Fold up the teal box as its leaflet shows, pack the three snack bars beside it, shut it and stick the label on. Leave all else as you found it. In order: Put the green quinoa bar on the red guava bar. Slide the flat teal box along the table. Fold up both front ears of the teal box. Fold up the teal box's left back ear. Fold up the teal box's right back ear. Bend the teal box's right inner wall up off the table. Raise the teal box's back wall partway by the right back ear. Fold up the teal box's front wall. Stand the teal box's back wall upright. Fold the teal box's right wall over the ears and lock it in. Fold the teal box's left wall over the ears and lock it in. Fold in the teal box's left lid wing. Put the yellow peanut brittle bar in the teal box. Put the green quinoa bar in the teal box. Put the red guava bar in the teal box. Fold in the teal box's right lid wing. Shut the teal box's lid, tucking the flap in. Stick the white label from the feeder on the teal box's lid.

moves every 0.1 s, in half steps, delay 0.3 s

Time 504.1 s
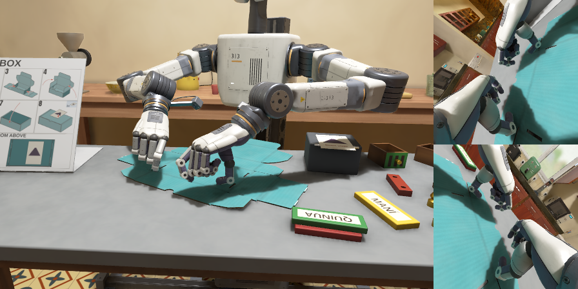C519 R463568404490597478521481404029t516516607i516577607m506544575r490540566l479539559e425532511 L496568383485597482596519520029t516484607i516423607m506457575r490460567l478461560e602523429

R467524521501484499500 L534526482503514500500
R489530509 L513530495501506499500
R506524506 L500524508
R516512507 L496508516500502500500
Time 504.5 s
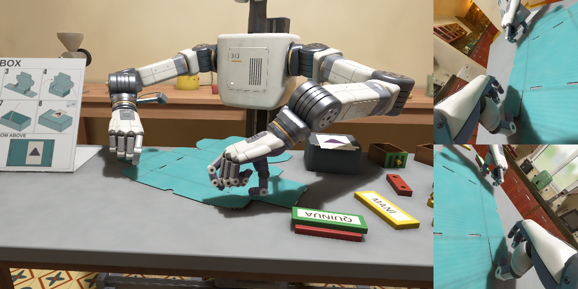C519 R448569414497598480541482411029t516516607i516577607m506544575r490540566l479539559e416531523 L511569375483598489598518500029t516484607i516423607m506457575r490460567l478461560e605526430

R520502511 L500502520
R520500516501502499500 L506500517500502500500
R517500519500504500500 L509500511500504500500
R517500519500504500500 L507500510500504500500
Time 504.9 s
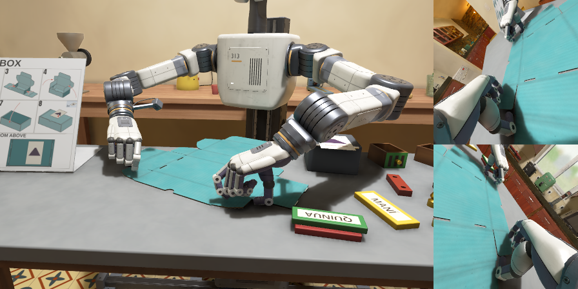C519 R448573415498598479543482412029t516516607i516577607m506544575r490540566l479539559e416533525 L512573376482598490598517497029t516484607i516423607m506457575r490460567l478461560e606528431

R510500512 L504500507
hold
hold
hold
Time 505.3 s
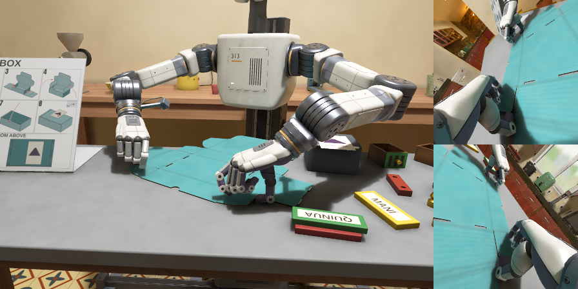C519 R452573419498598480542482411029t516516607i516577607m506544575r490540566l479539559e415534527 L514573379482598490598517494029t516484607i516423607m506457575r490460567l478461560e608529431

Rt500500499
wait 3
R494498497496488502500 L498498493497512503500
R489498495493476504500e497494500 L498498487494522506500
R484502493493472504500 L498502484494524506500e476502494
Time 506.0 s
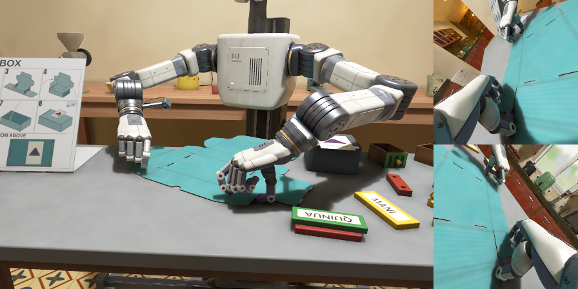C519 R452573419498598480542483411029t516516607i516577607m506544575r490540566l479539559e415534527 L514573379482598490598517494029t516484607i516423607m506457575r490460567l478461560e609529431

R487504493494476503500t500499500 L498504484494520506500e477502495
R493502496496486502500 L498502490494512503500
hold
hold
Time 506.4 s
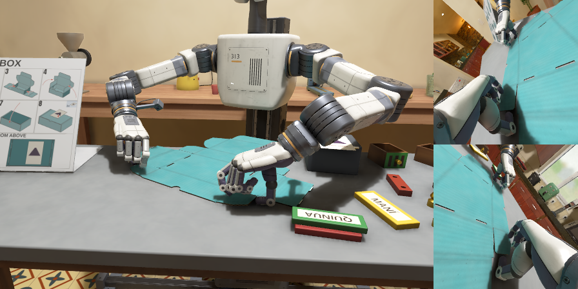C519 R450573418499597475556480420029t516517607i516577607m506544575r490540566l479539559e414533527 L513573376477597490596521479029t516484607i516423607m506457575r490460567l478461560e604529430

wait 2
R506502497 L494502503
R511502491 L489502506
R517502488 L485502510
R514502488 L486502509
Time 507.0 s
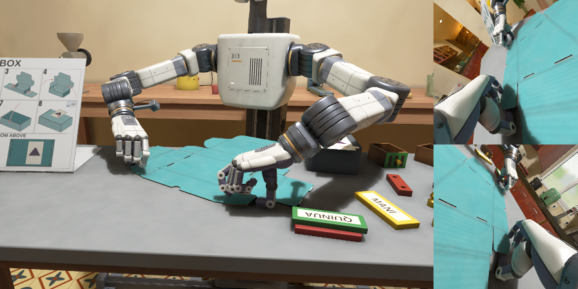C519 R450573418499597474558480421029t516516607i516577607m506544575r490540566l479539559e415533527 L513573376476597489595521477029t516484607i516423607m506457575r490460567l478461560e604530430

Rt501500500 L489502506
R507504496
hold
hold
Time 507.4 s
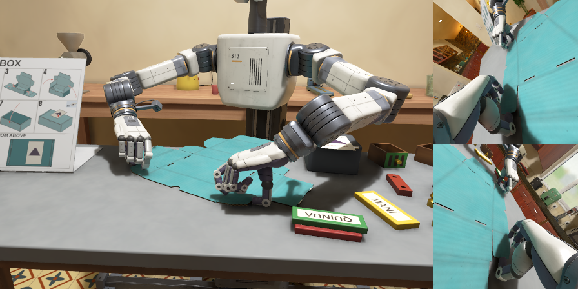C519 R452573416499597475558480421030t515515607i516577607m506544575r490540566l479539559e416533525 L511573378477597489595520477030t515484607i516423607m506457575r490460567l478461560e603530430

R507492496503498500500t502502500 L492492503500500497500
R510482496506500503500 L489482506500500494500
R513472493503500503500t502502499 L487472507t502498499
R515470493t502503499 L486470512
R521466490t503503498 L482468513t503497499
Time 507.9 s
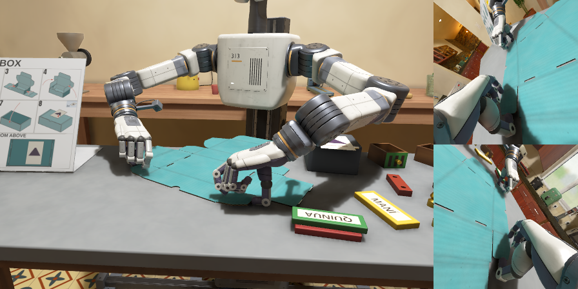C519 R452573416499597476558481421031t515515607i516577607m506544575r490540566l479539559e416533524 L511573378478597488595519477031t515485607i516423607m506457575r490460567l478461560e603529430

R522470488 L479472513
R518482490t503503498 L482484510t503497499
R513496493t503503499
L492504503501500499500
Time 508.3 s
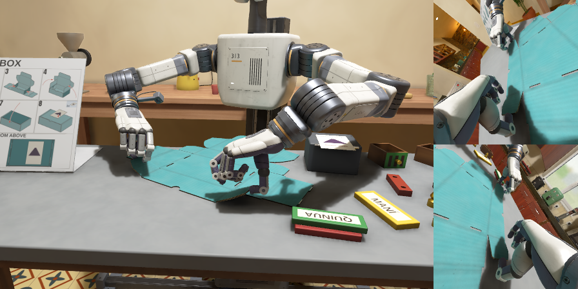C519 R454567415497597477559483421031t515515607i516577607m506544575r490540566l479539559e416530522 L510567379479597488596517477030t515485607i516423607m506457575r490460567l478461560e602526429

hold
Rt502501499
Lt502501500
Rt502500500
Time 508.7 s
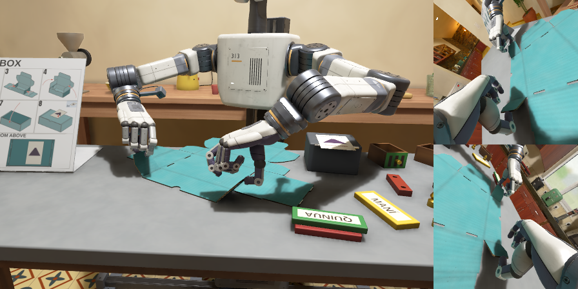C519 R455564414497597477559483421028t516517607i516577607m506544575r490540566l479539559e417529521 L508564380480597488596517477028t516482606i516423607m506457575r490460567l478461560e602525429

Lt502501501
hold
Rt502500500 Lt502501500
Lt502501500
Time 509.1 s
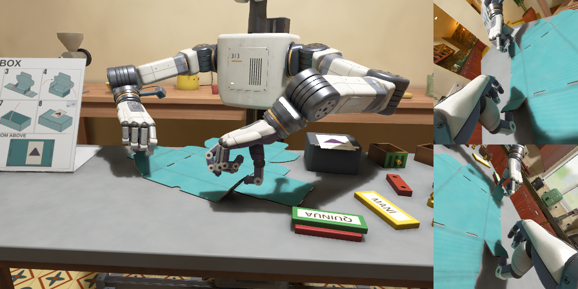C519 R455564414497597477559483421028t516517607i516577607m506544575r490540566l479539559e417529521 L508564380480597488596517477028t516483606i516423607m506457575r490460567l478461560e601525429

R511498494497500497500t502500500 L492500506502502504500
R520486488493500493500 L483488512503502511500
R528478485488500489500 L475480518503500517500
R531478482483500486500 L471478519505500521500
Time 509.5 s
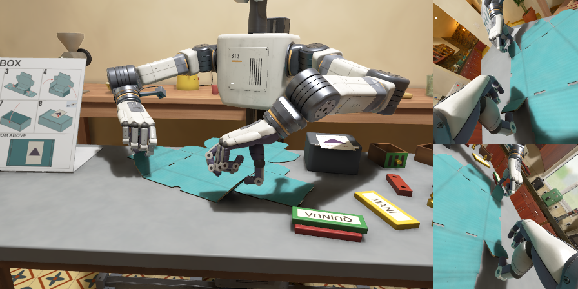C519 R455564414497597477559483421029t516516607i516577607m506544575r490540566l479539559e417529521 L508564380480597488596517477029t516484607i516423607m506457575r490460567l478461560e601525429

R531484479481502485500 L468482519506498522500
R529488478484504488500 L469488518506496520500e507510504
R526500481490512493500t500500499e506504494 L471500516503488511500t499500500
R522514482499524499500 L476514510500476500500
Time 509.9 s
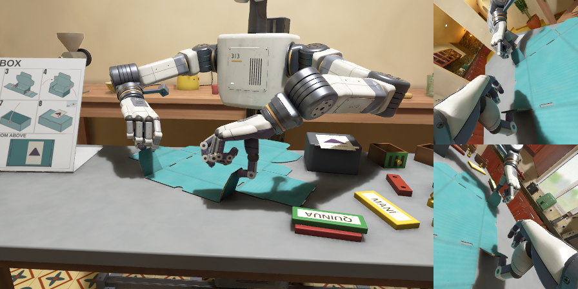C519 R460560411503595470558474423029t517516607i516577607m506544575r490540566l479539559e417530520 L503560383471595490594527477030t518484607i516423607m506457575r490460567l478461560e602527429

R518522481506532503500t499499500 L476522508498468493500
R516522480509534505500 L478522506500466492500t499500500
R515520478510536507500t499499500 L475520506501464490500t499500500
R515520478511536505500 L476520508500464489500t499500500
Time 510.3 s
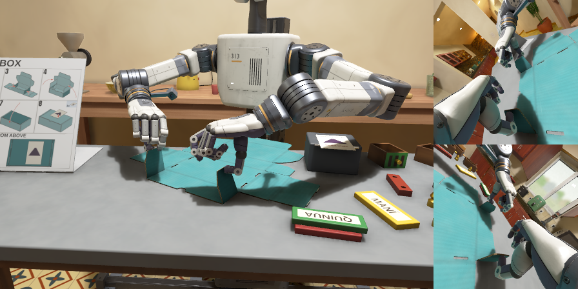C519 R465560407505593463549465420029t517517607i516577607m506544575r490540566l479539559e419531519 L497560386464593490593534486030t517484607i516423607m506457575r490460567l478461560e604528430

R515522481513536504500 L476520508501464487500
R514524483513536504500 L478524506501464487500
R508520486509528503500 L483520503501472490500
R504510493504516501500
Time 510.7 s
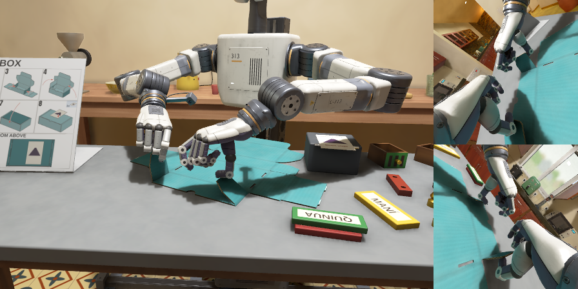C519 R468564403493595470529473408029t516516607i516577607m506544575r490540566l479539559e424532512 L493564387475595482596527509030t516484607i516423607m506457575r490460567l478461560e603523429

hold
R501500501 L500500500500498500500
L500500500
hold
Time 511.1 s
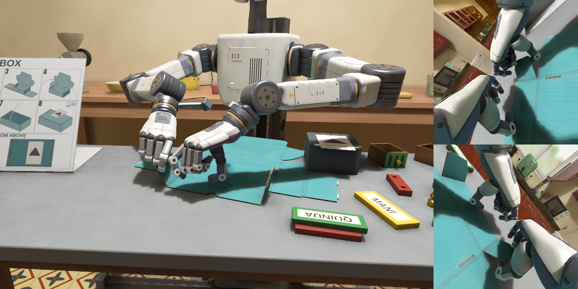C519 R469568401487597478511479403029t516516607i516577607m506544575r490540566l479539559e431534506 L490568388485597479594521527030t516484607i516423607m506457575r490460567l478461560e599521428

hold
R501498499496492499500 L509502503503506497500
R503496497490480496500 L523504505508512491500
R503494497486472495500 L531506508511516488500
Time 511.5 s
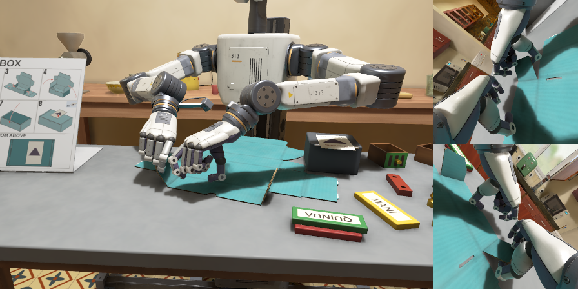C519 R470568401487597478511479403029t516516607i516577607m506544575r490540566l479539559e431534506 L490568388485597479594521528030t516484607i516423607m506457575r490460567l478461560e598521428

R503492497483470492500 L534506508512518487500
R506492497481470493500e479500522 L534506508512520487500
R503494497481470493500 L534506510512520487500
R503494497483470495500 L533506512512518487500
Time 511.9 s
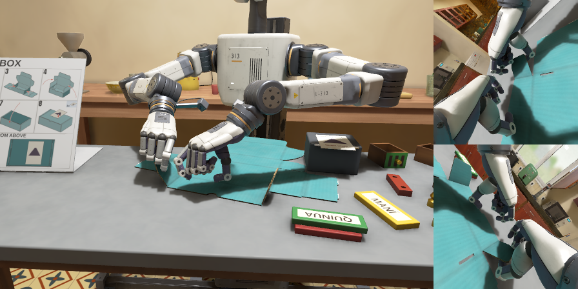C519 R470567400492595471522474406029t516516607i516577607m506544575r490540566l479539559e428535509 L494568389488598484596515522030t516484607i516423607m506457575r490460567l478461560e600520428

R503494497484470493500 L533508509512518487500
R504494496486476495500 L528512508510516490500
R501494496489482495500 L521518507508512491500e501502501
R501496499493488496500 L513526504e496504499
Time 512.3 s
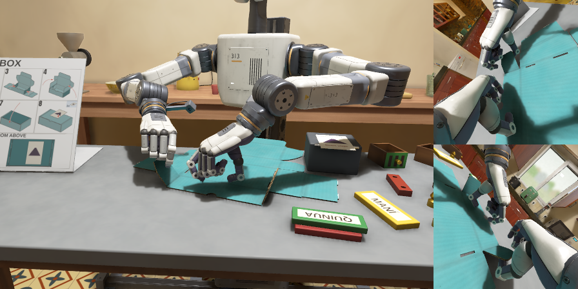C519 R472565399503591459539461417029t516516607i516577607m506544575r490540566l479539559e425534513 L501570391496600494599505510030t516484607i516423607m506457575r490460567l478461560e601520428

R500498500 L506530500503502497500e499508501
L500526500e499506501
Le497506500
hold
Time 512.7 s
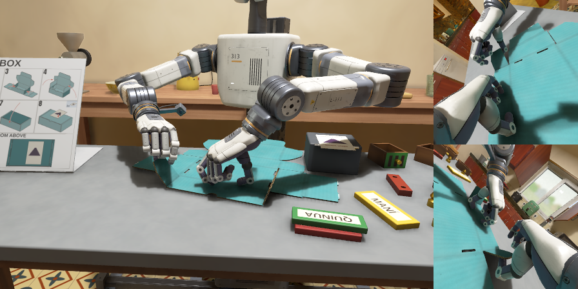C519 R473564398512587453549453426029t516516607i516577607m506544575r490540566l479539559e424534514 L506573393502600499600498501030t516484607i516423607m506457575r490460567l478461560e601521428

hold
Lt501500500i500499501
hold
Li500499502
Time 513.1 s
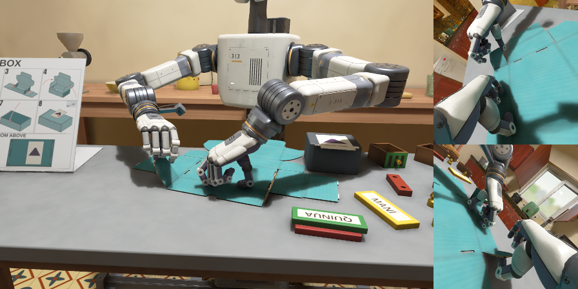C519 R473564398513587452549453427029t516516607i516577607m506544575r490540566l479539559e424535514 L506574393501600499600499501029t516484607i516423607m506457575r490460567l478461560e601521428

R498504496 Li499499502
hold
R498504496
hold
Li499499502
hold
R500502497 L499520501501500499500
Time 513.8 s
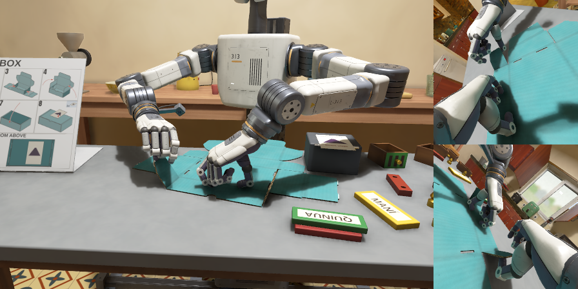C519 R473564398513587452549453427029t516516607i516577607m506544575r490540566l479539559e424535514 L506574393501600499600499501029t516484607i516422607m506457575r490460567l478461560e601521428

R496496502506504503500 L486520503501504499500
R493490504509510505500 L473520508501510499500
R492486506510514507500 L466520509500512497500i499498503
R492490506510516504500e494476497 L465520511500510497500
R492492503510516504500 L465520511501510499500
R493496502511518505500 L468520511501512499500
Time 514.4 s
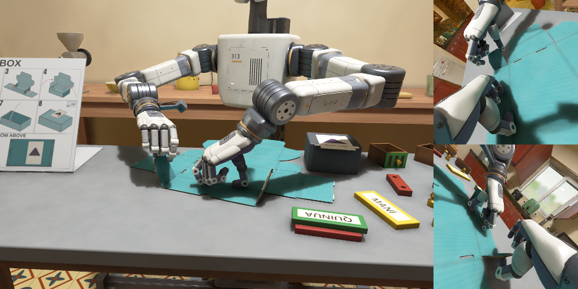C519 R472563399509589455547457423029t516516607i516577607m506544575r490540566l479539559e423533514 L502574394501600499600499496029t516484607i516423607m506457575r490460567l478461560e598521428

R497504500513520507500 L468520511500512497500
R498510496514522505500 L466520512500512497500i499496502
R498518493514526505500 L468520511500510497500t500501501
R497524492514530505500 L472520509500508497500
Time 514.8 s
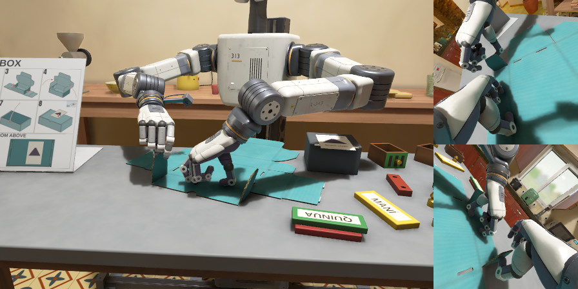C519 R470561401499593463537466414030t516516607i516577607m506544575r490540566l479539559e423529512 L494574396500600499599500488029t516484607i516424607m506457575r490460567l478461560e590522427

R498528490516532504500 L476520508501508496500
R500528489514530502500 L482520505i499495503
R500520492509520503500 L489520503501504499500
L496520502
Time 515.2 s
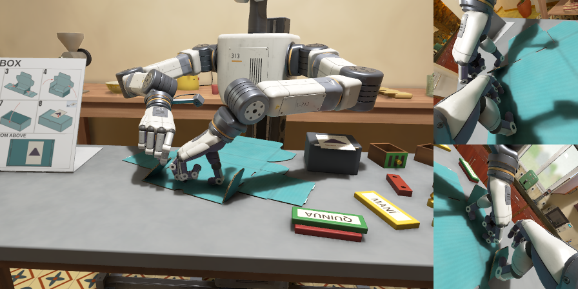C519 R469565401491595472522474406030t516516607i516577607m506544575r490540566l479539559e426529509 L489574398501600499598499482029t517484607i516423607m506457575r490460567l478461560e585523427

Lt499501500
Li499494502
L500520500
hold
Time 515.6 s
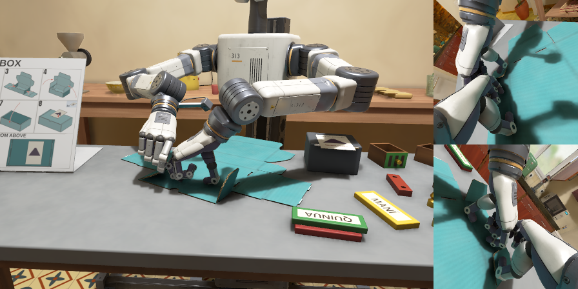C519 R469567400487597478511479403029t516516607i516577607m506544575r490540566l479539559e430530505 L487574398500600500598500480029t517484607i516423607m506457575r490460567l478461560e582523427

hold
R489490503499492499500 L500520503500504497500
R482476510499482499500 L499520504500506497500
R474466516499478499500 L500518506500506497500i499494503
R474466519499476499500 L502512504t499503501
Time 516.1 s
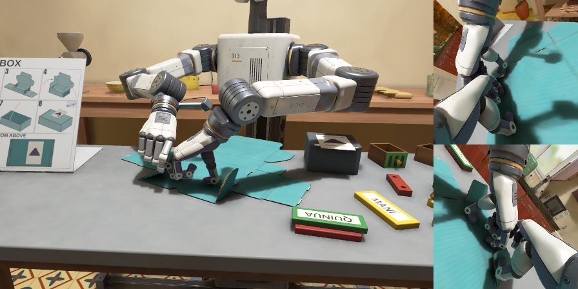C519 R469567400486597478511479403029t516516607i516577607m506544575r490540566l479539559e430530505 L487574398500600500598500480029t516483607i516423607m506457575r490460567l478461560e582523427

R470464526499472499500 L506498503500500497500
R464462538500466497500 L511482503e514480497
R469466559504464493500 L529476522500506497500t500500499i499498501
R483478578508466488500 L546476547499514499500t501499499i501503499
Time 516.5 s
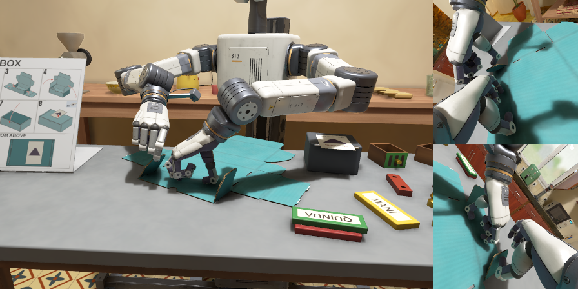C519 R465561403490596475525478406029t516516607i516577607m506544575r490540566l479539559e424527510 L487574399500600499597500477030t516484607i516421608m506457575r490460567l478461560e582523427

R499490593511468486500e461502565 L562486565500522500500t501498499i501505498
R511502599512468484500e465506566 L568494570500524500500
R521518597514470486500 L564502569501518499500
R532530594511472488500 L554504565501510499500i500501499
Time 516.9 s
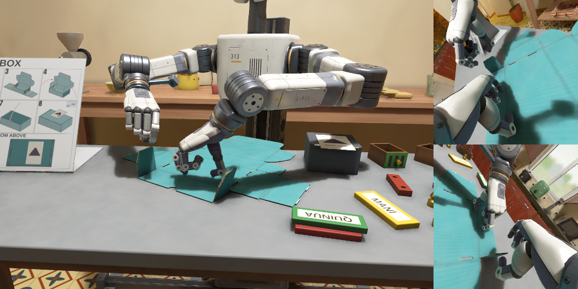C519 R460555414500597476545478414029t516516607i516577607m506544575r490540566l479539559e416524521 L492570404502600499596498473033t516485607i515418610m506457575r490460567l478461560e589521426

R540542594508474491500 L550506558
R546546594507474493500 L548504557
R547548592507476493500 L548506557e556494517
R543544585508478494500 L542506551e553492517
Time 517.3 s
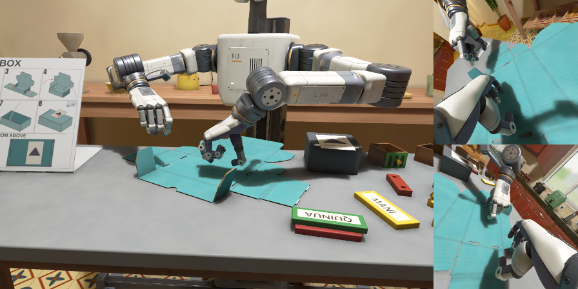C519 R464557434514598484561479423029t516516607i516577607m506544575r490540566l479539559e410527533 L505570418502600499592498461029t516484607i516422608m506457575r490460567l478461560e604521429

R527530556506484497500 L528504532
R510512521 L510502512
hold
R501502499501500499500
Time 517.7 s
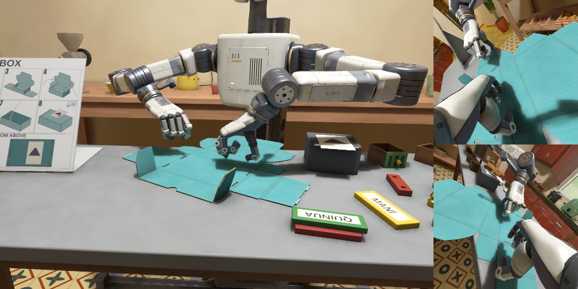C519 R474566453520598491572479434029t516516607i516577607m506544575r490540566l479539559e408532544 L515571429502600498592498461029t516484607i516422607m506457575r490460567l478461560e615520432

hold
R500500500 L500500500500502500500
L500500500
hold
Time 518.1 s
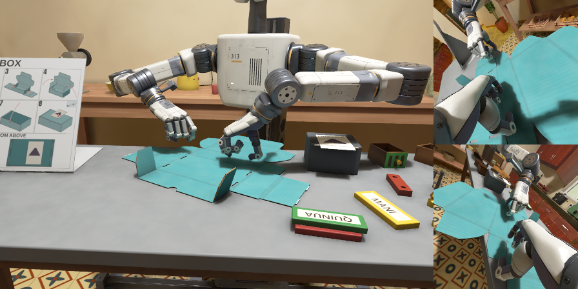C519 R475568456521598493574480436029t516516607i516577607m506544575r490540566l479539559e407533545 L516571431502600499592498461029t516484607i516422607m506457575r490460567l478461560e617520433

hold
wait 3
R501498501
hold
hold
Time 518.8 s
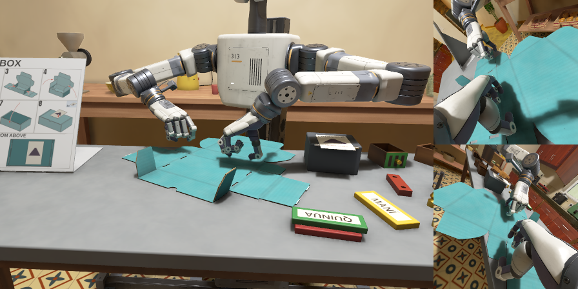C519 R475568456521597493574479436029t516516607i516577607m506544575r490540566l479539559e407533545 L516571431502600499592498460029t516484607i516422607m506457575r490460567l478461560e616520433

hold
R497512500 L499514501500498500500
R494526500500498500500 L497526503
R492532500e502506504 L497534503500498500500
R493528499500498500500 L497530500
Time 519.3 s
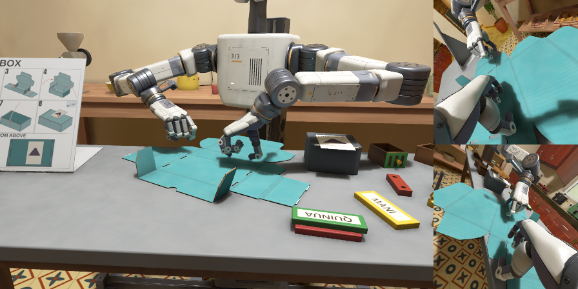C519 R475567456521597493574479436029t516516607i516577607m506544575r490540566l479539559e407533545 L516571431502600499592498460029t516484607i516422607m506457575r490460567l478461560e616520433

R501518496 L500528500500498500500
R511510491
R514504486 Lt500501501i500500502
R512504487
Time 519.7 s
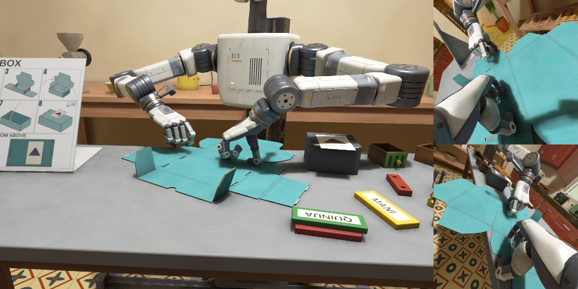C519 R474572456521597493575479437029t516516607i516577607m506544575r490540566l479539559e408534546 L515574431501600498592499461029t516483606i516422606m506457575r490460567l478461560e616521433

R511504488 Lt501502501
Li500499503
Rt499503499
Li499498503
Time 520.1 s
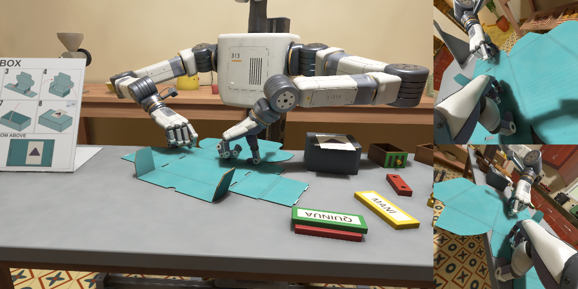C519 R476573455521598493575480437031t516514607i516577607m506544575r490540566l479539559e408535543 L515574431501600498593498462029t516483607i516423606m506457575r490460567l478461560e616522433

Rt499504499
R507498493500500500500 Li499497503
R508486491503500503500t499504499 Li499496503
R511474488504500504500t499505498
R515466487 Lt501500500i499495503
